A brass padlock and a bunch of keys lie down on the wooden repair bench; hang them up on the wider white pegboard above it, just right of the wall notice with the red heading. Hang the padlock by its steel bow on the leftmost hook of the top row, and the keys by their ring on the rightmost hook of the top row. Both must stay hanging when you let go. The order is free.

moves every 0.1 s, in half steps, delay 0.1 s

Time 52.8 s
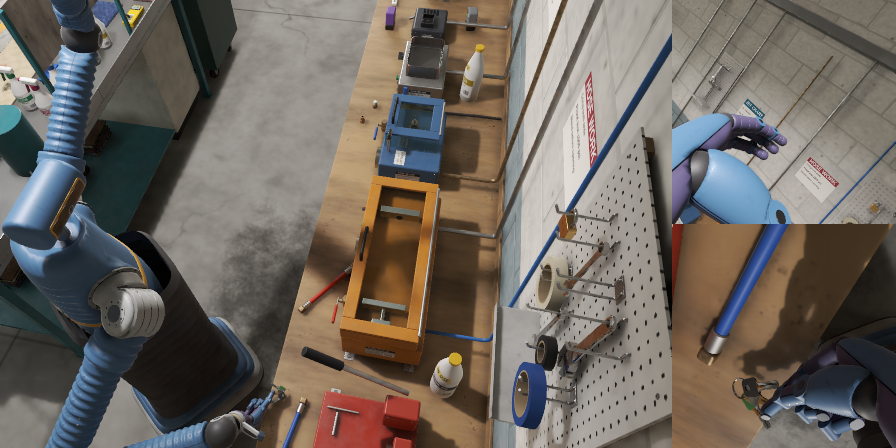C557 R426916364553525581486597479000t518543642i514553642m506535573r491536557e281895309 L376645522568508427427509432116t515527639i523389642m506389642r489388637e293751596

hold
R510468491501500492500t500530492m500500496
R522436480502502484500
R532414476501504475500
R541406477501506468500m500501497
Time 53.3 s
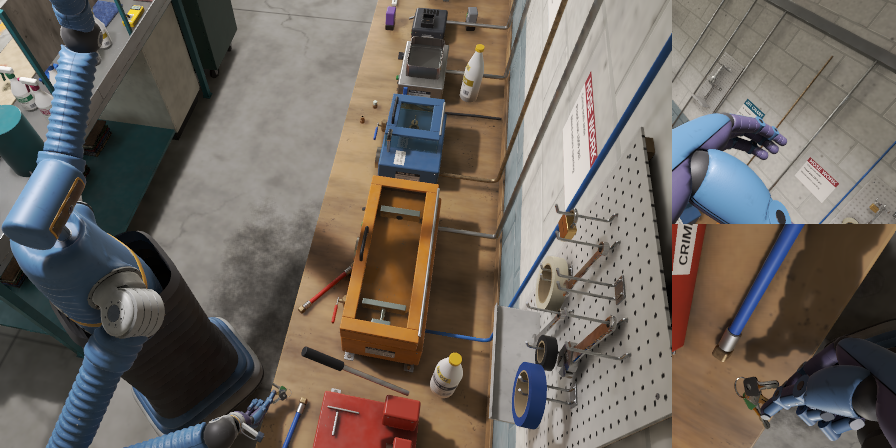C557 R428909362555521581491598480000t518543643i514553642m506535569r491536557e281894308 L376645522568508427427509432116t515527639i523389642m506389642r489388637e293751596

R545400476501506468500
R545400476501506468500
R547400477499506468500t499530493m500502498
R549402476499506468500
R551402476498506470500
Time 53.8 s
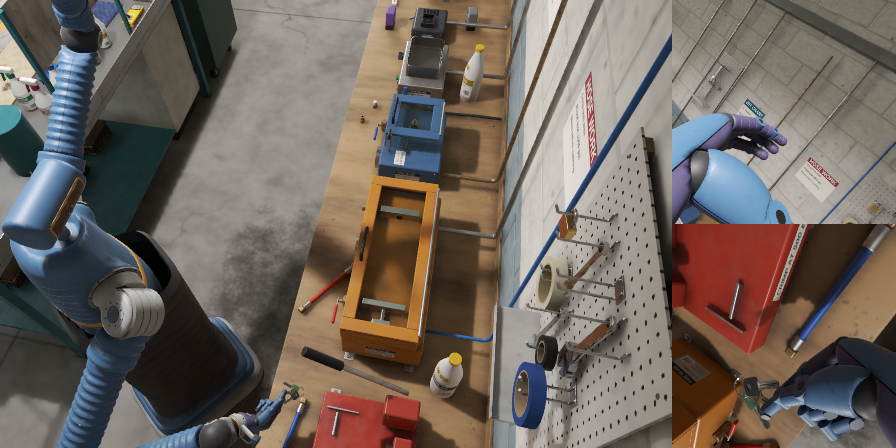C557 R442881355563504578520596479000t518543643i514553642m506536567r491536557e291900306 L376645522568508427427509432116t515527639i523389642m506389642r489388637e293751596

R551402476498506471500e574544502
R551402476495506473500e590560510
R553402477494508475500e592542498
R553402477496508475500
R553400477496508477500t498529491
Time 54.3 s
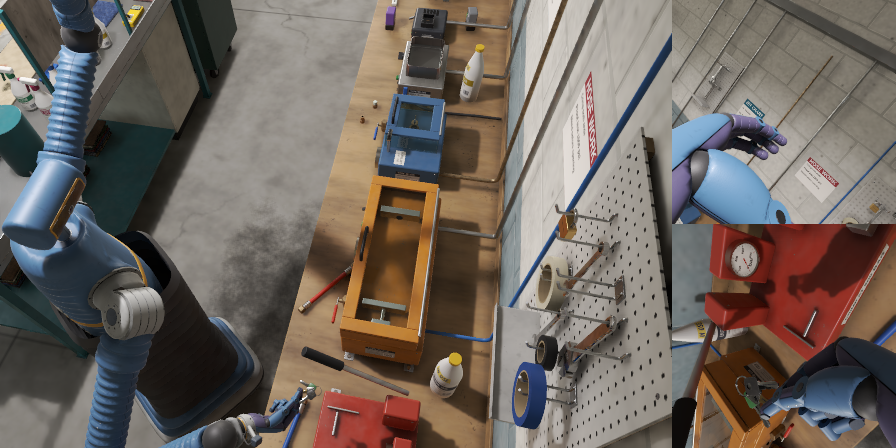C557 R454858349566493575539588474000t518543644i514553642m506536566r491536557e308908305 L376645522568508427427509432116t515527639i523389642m506389642r489388637e293751596

R551400476494508476500
R551400478493506478500
R551400478494508481500
R552400481494508481500
R553398479494508481500e585466465
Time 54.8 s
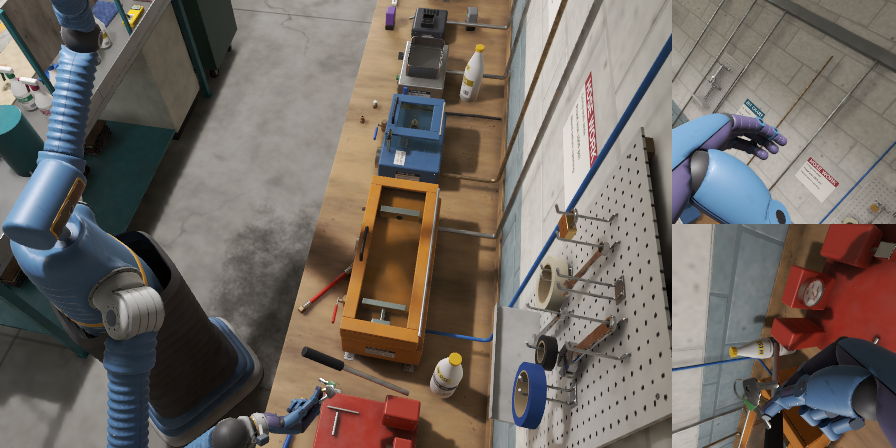C557 R469832342568484572553578467000t517543642i514553642m506537566r491536557e331904295 L376645522568508427427509432116t515527639i523389642m506389642r489388637e293751596

R550398480494508483500
R548398479493508485500
R548396479495508485500
R548396479495508485500e582450475
R547396481495508485500e577444475
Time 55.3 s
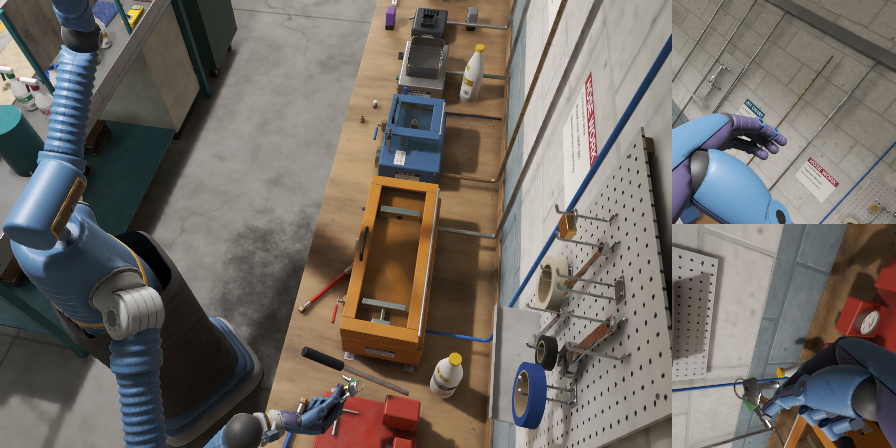C557 R485803336570478568562566458000t517543642i514553642m506537566r491536557e359890285 L376645522568508427427509432116t515527639i523389642m506389642r489388637e293751596

R547396481494508487500e580444480
R545396482496508488500t498529493e578442484
R545394482496508488500e574436485
R544394484497508490500e574434489
R542392484496506492500e577436494
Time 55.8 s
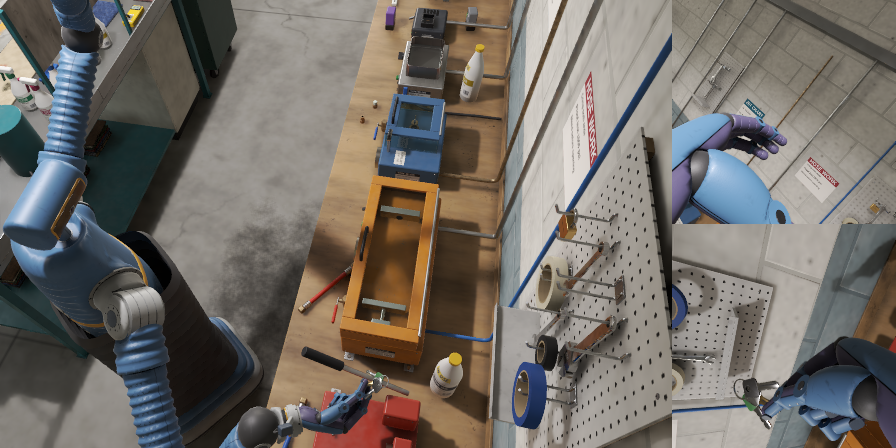C557 R498776330571474565566557451000t517543643i514553642m506537566r491536557e380873280 L376645522568508427427509432116t515527639i523389642m506389642r489388637e293751596

R542392484496506492500e573432497
R542394484496508492500e572434501
R542392485496508492500e568430501
R540392485498506493500e569430508
R539392487498506493500e566428512
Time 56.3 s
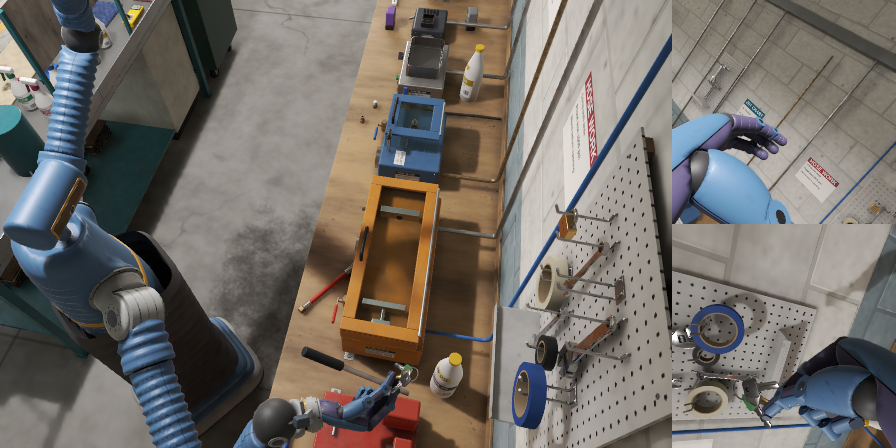C557 R511749326573472563567551445000t517543643i514553642m506537566r491536557e400854281 L376645522568508427427509432116t515527639i523389642m506389642r489388637e292751596

R536390488498506493500
R536390488498506495500
R536388488500506496500
R538388489t497529493
R536390488500504496500
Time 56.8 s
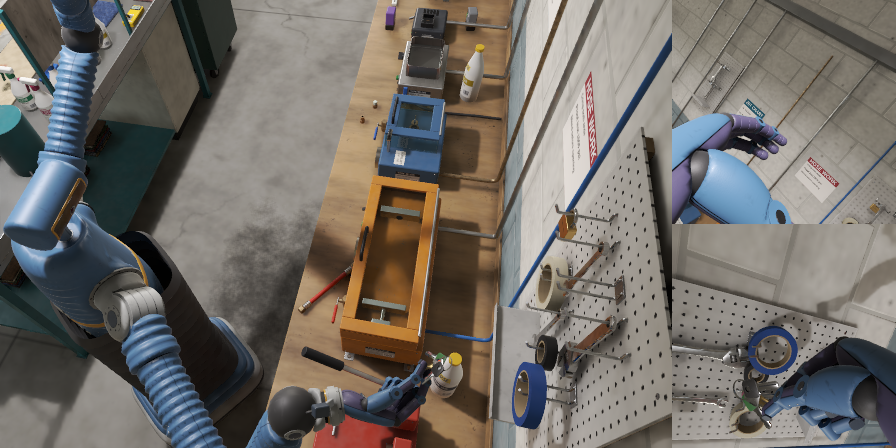C557 R522721322574470560567547442000t517543643i514553642m506537566r491536557e418833288 L376645522568508427427509432116t515527639i523389642m506389642r489388637e292751597

R532396488
R517432494501504498500
R503472499
hold
hold
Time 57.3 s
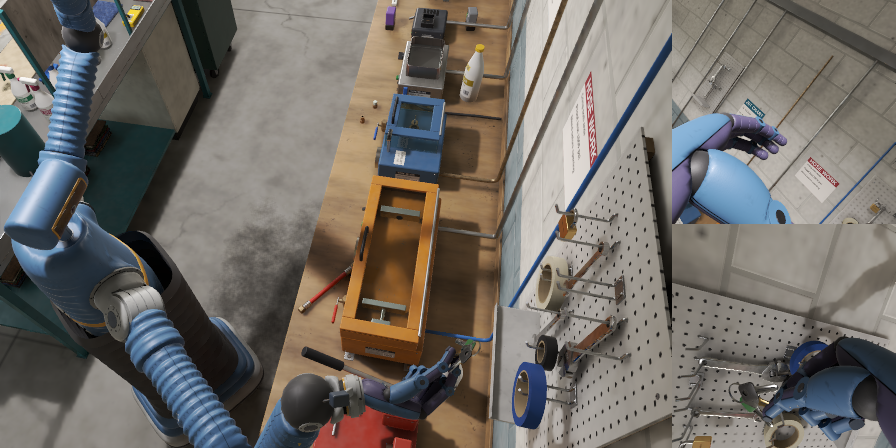C557 R529704321575469559566546441000t515543643i514553642m506537566r491536557e426822293 L376645522568508427427509432116t515527639i523389642m506389642r489388637e292751597

hold
hold
hold
R493494502
hold
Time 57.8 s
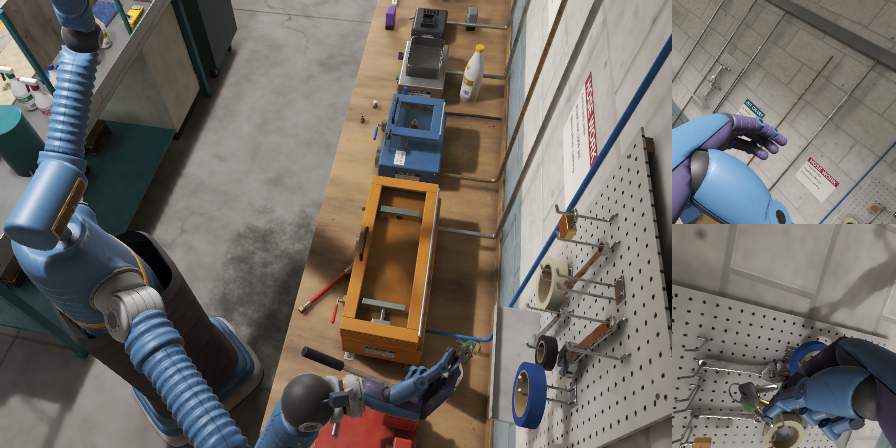C557 R529704321575469559566546441000t515543643i514554642m506537566r491536557e426822293 L376645522568508427427509432116t515527639i523389642m506389642r489388637e292751597

hold
hold
hold
hold
R515454495t500530492
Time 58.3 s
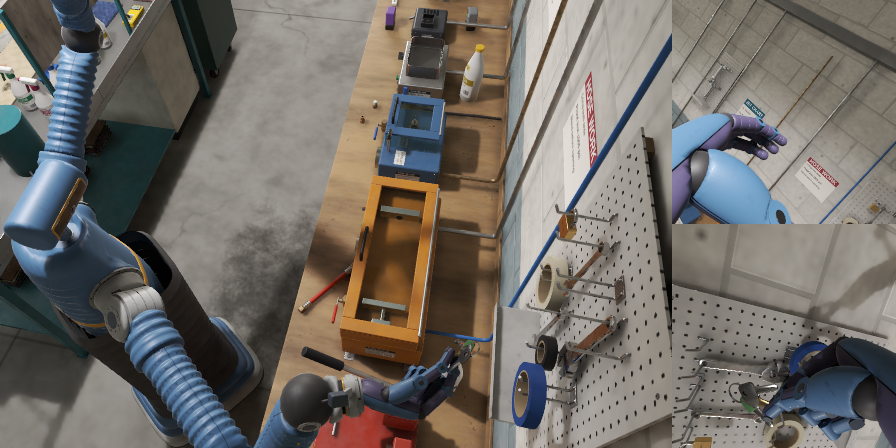C557 R528704320575469559566546441000t515543643i514554642m506537566r491536557e426822293 L376645522568508427427509432116t515527639i523389642m506389642r489388637e292751596

R534410489499500497500
R541388492499502497500
R540394491501502498500 L494498504
R534414493e534426547
R529438491501502496500e527448538
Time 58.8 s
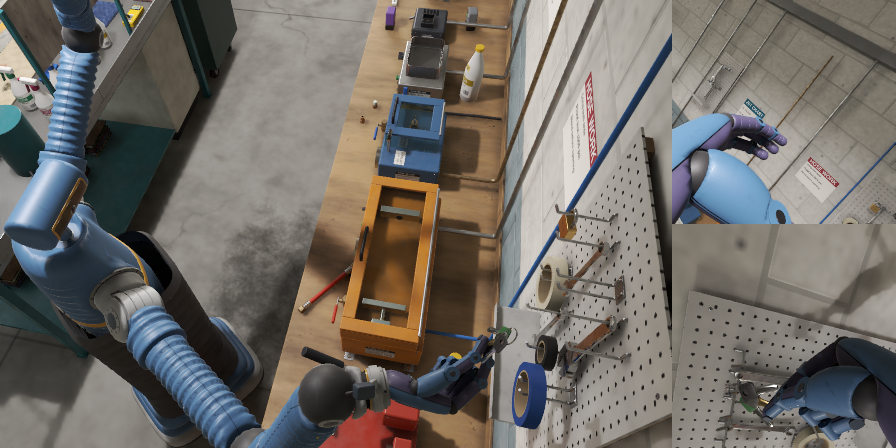C557 R538683318574469559566545441000t515543643i514553642m506537566r491536557e435804302 L376645523568508427427509432116t515527639i523389642m506389642r489388637e292751597

R517466494
hold
hold
hold
hold
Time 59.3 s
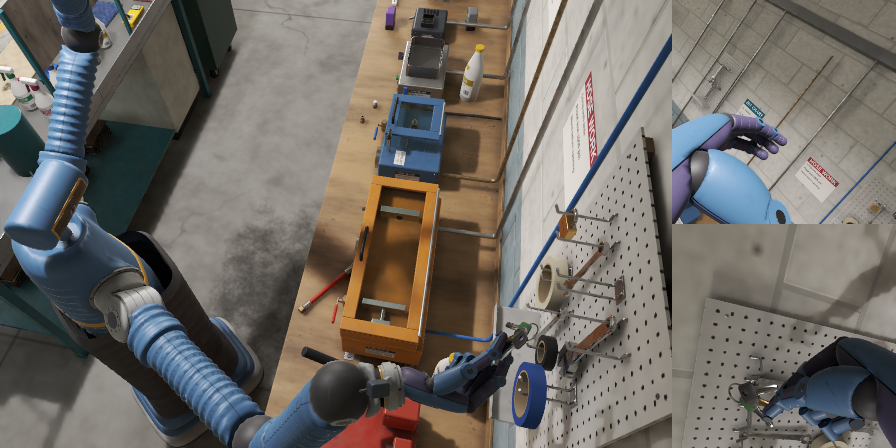C557 R542678317574467558566545440000t515543643i514553642m506537566r491536557e438797307 L376645522568508427427509432116t515527639i523389642m506389642r489388637e292751596

hold
hold
R493494502
R494494500
R494494498
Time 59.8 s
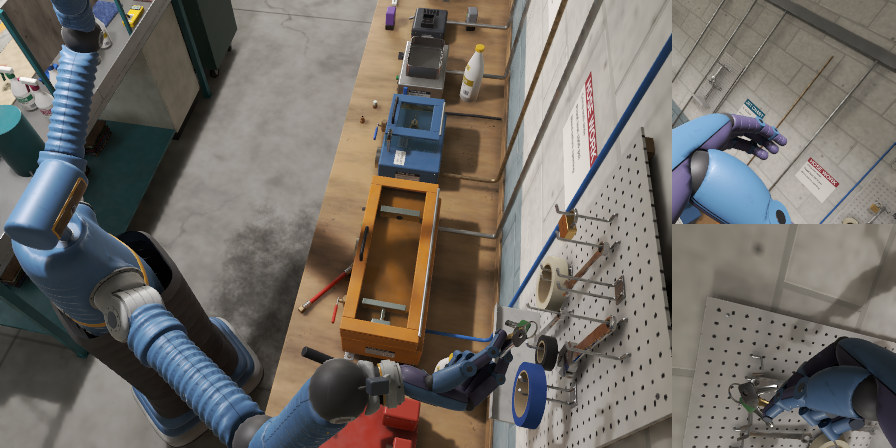C557 R542678317574467558566545440000t515543643i514553642m506537566r491536557e438797307 L376645522568508427427509432116t515527639i523389642m506389642r489388637e292751597

hold
hold
hold
R511498500501498503500
R527502495503496503500
R537504492505496504500
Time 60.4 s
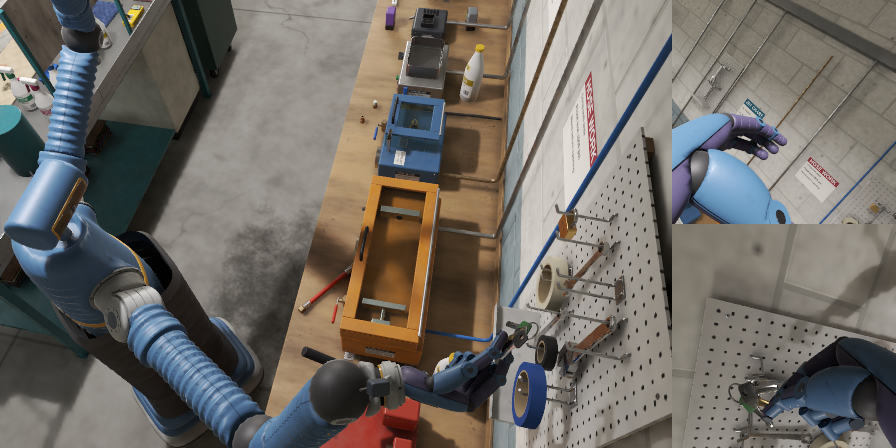C557 R544678317574468559567546441000t515543643i514553642m506537566r491536557e439795308 L376645522568508427427509432116t515527639i523389642m506389642r489388637e292751597

R537506492505498504500
R530510494505498504500
R521514495
R512514496
R508514496
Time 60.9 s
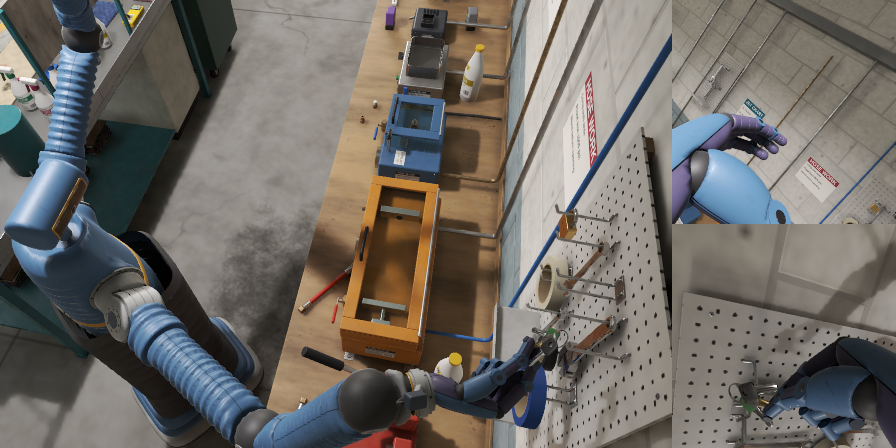C557 R553681315574468559566550444000t515543643i514553642m506537566r491536557e440794309 L376645522568508427427509432116t515527639i523389642m506389642r489388637e292751596

R505516498499500497500
R503516499
R503514497498498493500
R505510498497498490500
R505508498497498490500
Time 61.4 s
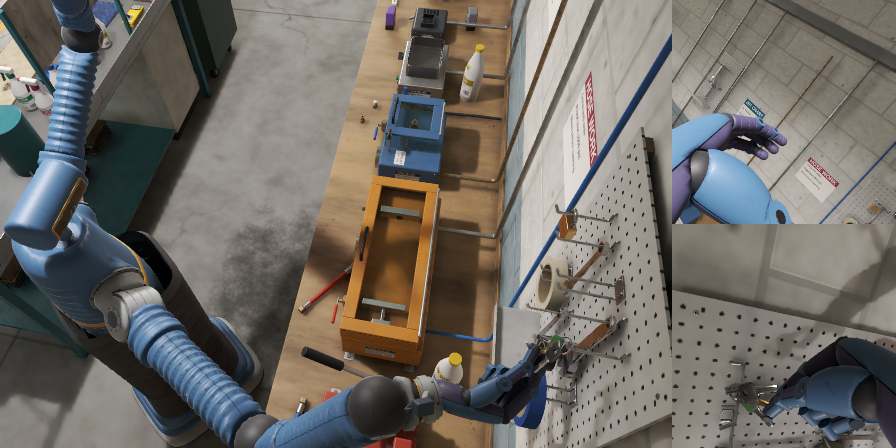C557 R556687314572466560568547444000t515543643i514553642m506537566r491536557e438799306 L376645522568508427427509432116t515527639i523389642m506389642r489388637e292751597

R504506500497500490500t501530492
R506504496497500490500
R506502496497498490500
R508500496498498489500
R508502496498500489500
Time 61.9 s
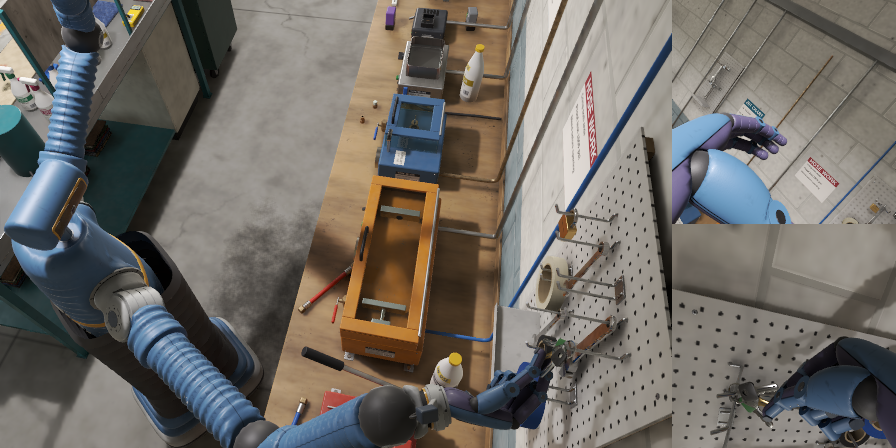C557 R558689313569461562573540444000t515543642i514553642m506537566r491536557e438803305 L376645522568508427427509432116t515527639i523389642m506389642r489388637e292751597

R507502498498500489500
R507502498497498490500
R508502496497498490500
R508500496498498489500
R508500496498500489500
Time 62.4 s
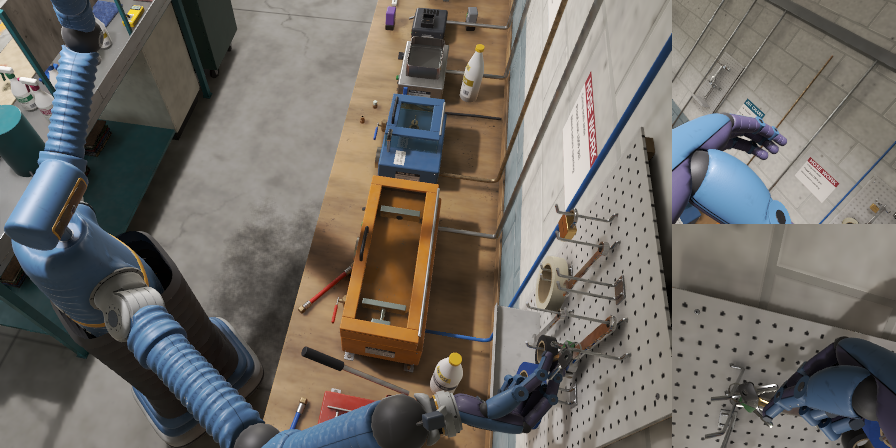C557 R561690313565457563576532444000t515543642i514553642m506537566r491536557e437804304 L376645522568508427427509432116t515527639i523389642m506389642r489388637e292751597

R505500498497500490500
R501500498
hold
hold
Rt501523495i505477489
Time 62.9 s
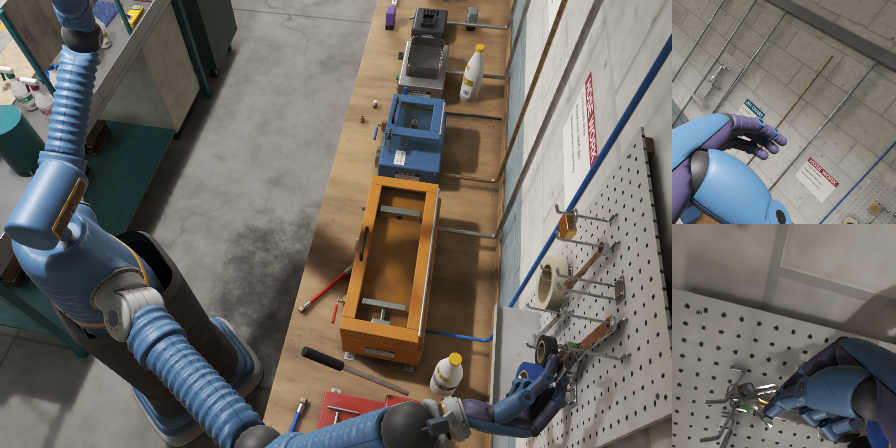C557 R563691312562454564578526443000t515542642i514553642m506537566r491536557e437806303 L376645522568508427427509432116t515527639i523389642m506389642r489388637e292751597

Rt500508499i501492497
Rt499500500i495500500
Rt499499500i491501499
Rt501499500i498500499
Rt500499500i500500499
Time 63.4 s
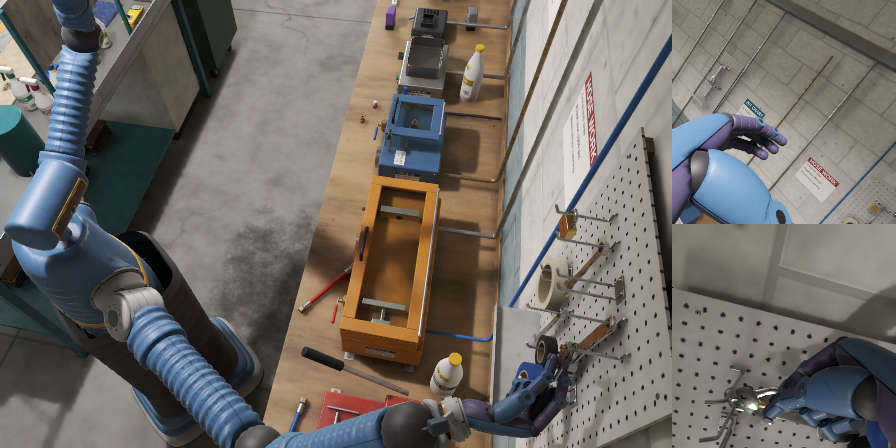C557 R563691312562454564578526443000t515541643i514556643m506537566r491536557e437806303 L376645522568508427427509432116t515527639i523389642m506389642r489388637e292751597

Rt500497500i500501499
Rt499490501i500505499m500498503r500498504
Rt499480502i501510500m500499504r500498506
Rt499480501i501511500m500498509r500499508
Rt499488501i501506501m501499508r501499507
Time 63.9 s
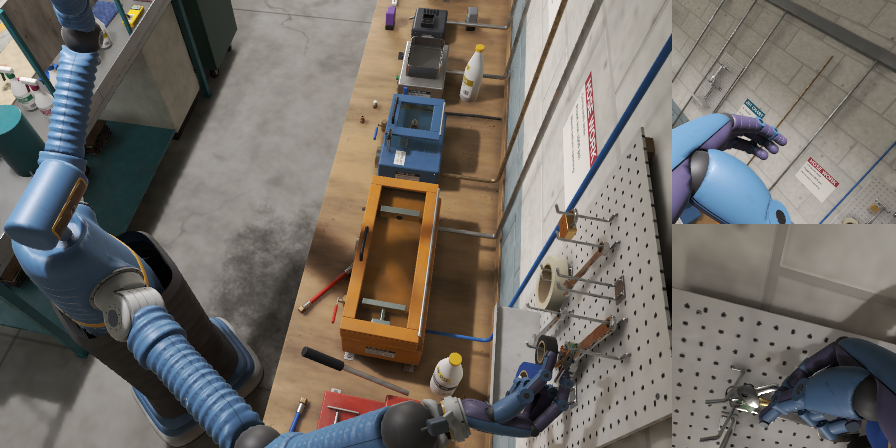C557 R563691312562454564578526443006t516528644i515565642m506535569r491534562e437806303 L376645522568508427427509432116t515527639i523389642m506389642r489388637e292751597

Ri500501500m501500505r501498506
Rt498499500i500498500m501500503r500498504
Ri500497500
Ri500497500m500500503
Rt498500499i500497500m500500504
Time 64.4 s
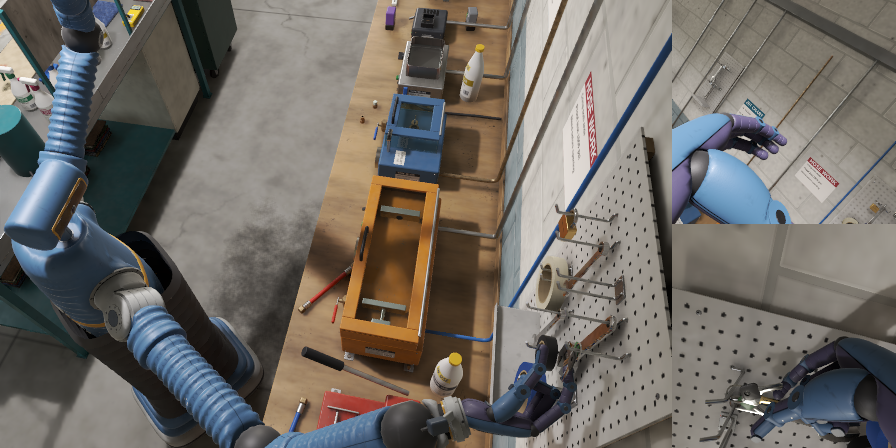C557 R563691312562454564578526443013t517521645i515566642m506533574r491531570e437806303 L376645522568508427427509432116t515527639i523389642m506389642r489388637e292751597

hold
Ri500498500m500500504
Rt499498499i500498500
Rm500501504
hold
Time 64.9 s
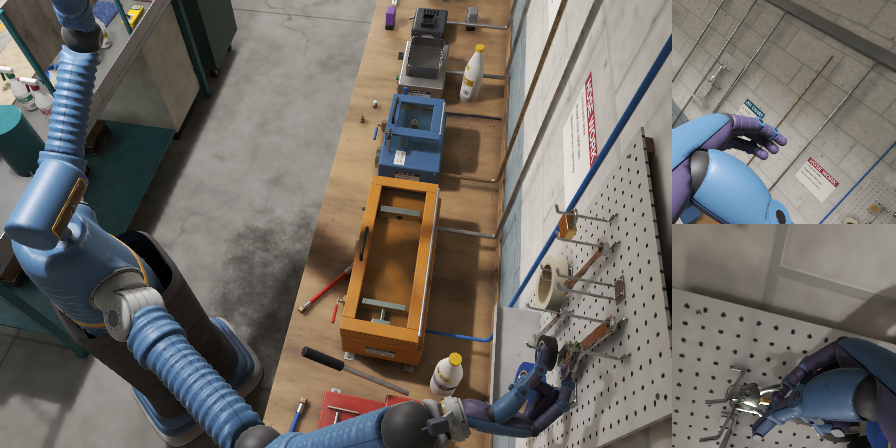C557 R563691312562454564578526443010t516523644i515563642m506533577r491531570e437806303 L376645522568508427427509432116t515527639i523389642m506389642r489388637e292751597

Rm500501504
hold
hold
hold
R482504498
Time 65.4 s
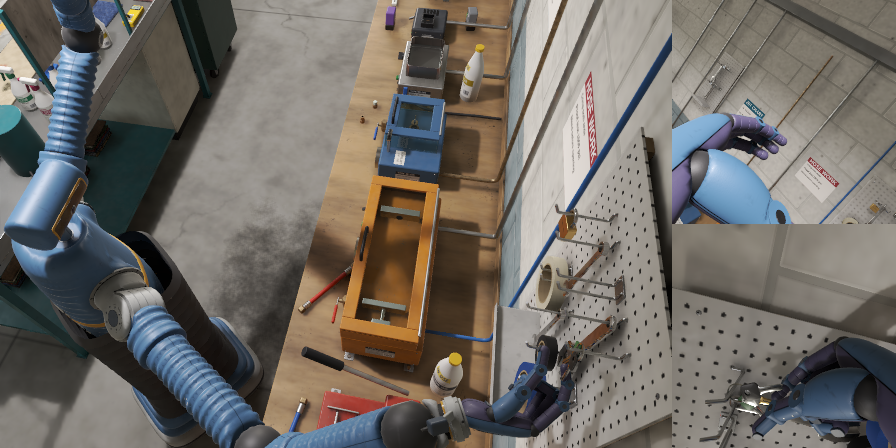C557 R563691312562454564578526443010t517524644i515562642m506534580r491531570e437806303 L376645522568508427427509432116t515527639i523389642m506389642r489388637e292751597

R464512493
R446518491
R434516495
R418512502t499497498
R406506512
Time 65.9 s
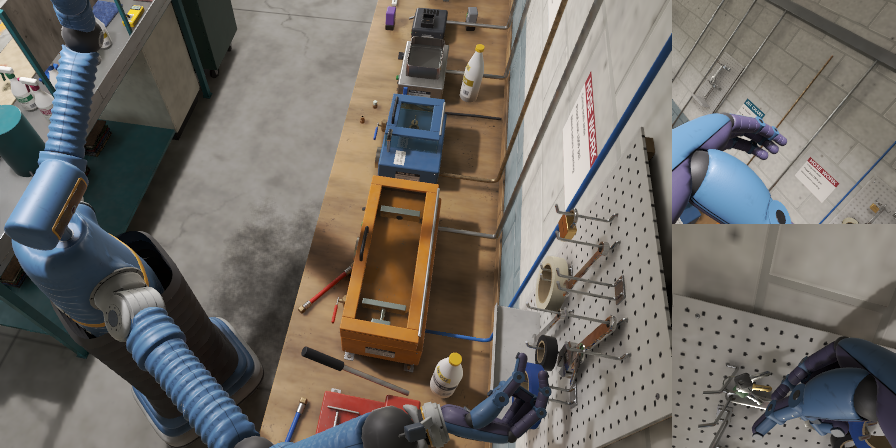C557 R552696311562454564578527443009t517524644i515562642m506534580r491531570e430816296 L376645522568508427427509432116t515527639i523389642m506389642r489388637e292751597

R402502517e462542469 Le507500498
R408500519
R426500515m500500502
R446498508
R471498504
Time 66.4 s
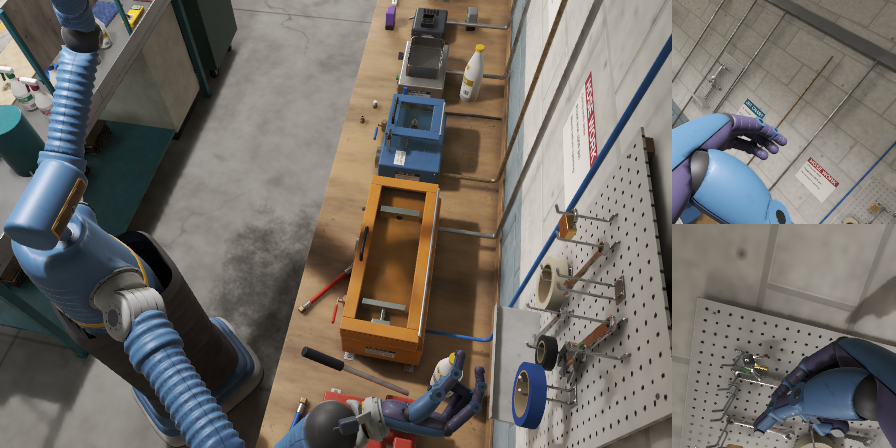C557 R532697314562454563578527443007t517526644i515562642m506534580r491531570e424824291 L376645522568508427427509432116t515527639i523389642m506389642r489388637e292751597

hold
hold
hold
hold
hold
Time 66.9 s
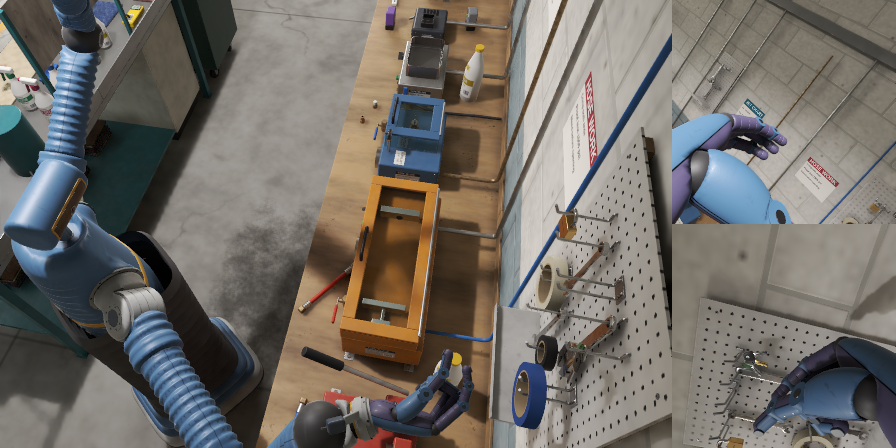C557 R529698314562454564578526443007t517527644i515562642m506534581r491531570e423825290 L376645522568508427427509432116t515527639i523389642m506389642r489388637e292751597

hold
hold
R496496500
hold
hold
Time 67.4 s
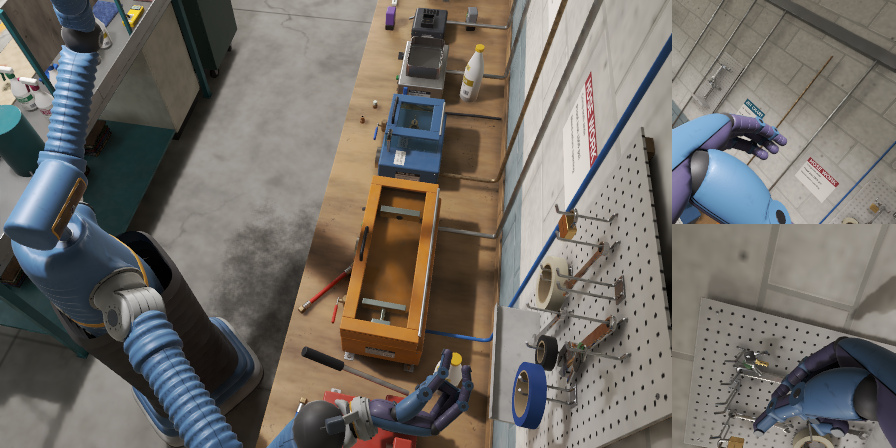C557 R529697315562454564578526443007t517527644i515562642m506534581r491531570e423825290 L376645522568508427427509432116t515527639i523389642m506389642r489388637e292751597

hold
hold
hold
hold
hold
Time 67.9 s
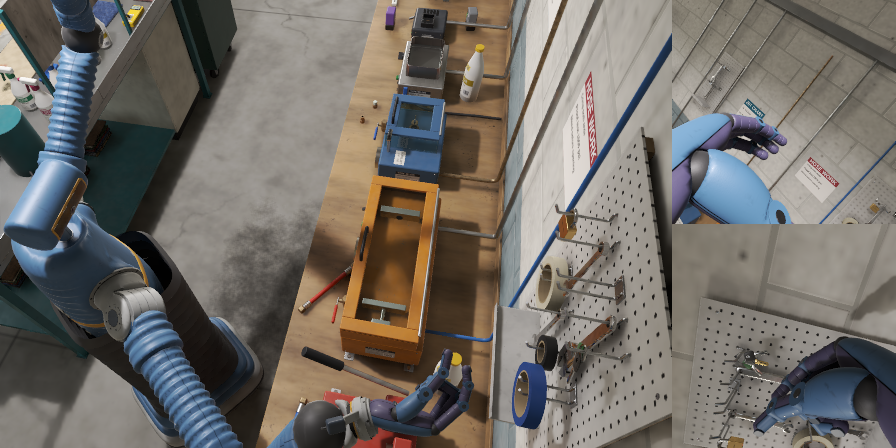C557 R529698315562454564578526443007t517527644i515562642m506534581r491531570e423825290 L376645522568508427427509432116t515527639i523389642m506389642r489388637e292751597

done
